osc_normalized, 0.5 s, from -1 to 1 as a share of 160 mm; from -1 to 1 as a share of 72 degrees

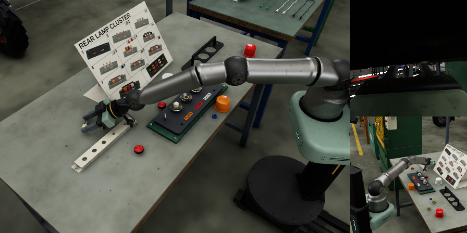R 951 149 21, 88 16 -46, -18 98 0, 54. Base. Camera 566 834 810, 5 -69 -73, -100 -7 1

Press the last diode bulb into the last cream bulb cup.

[0.000, -0.001, 0.001, 0.000, 0.000, 0.000, 0.84, 0.000, 0.000, 0.000]
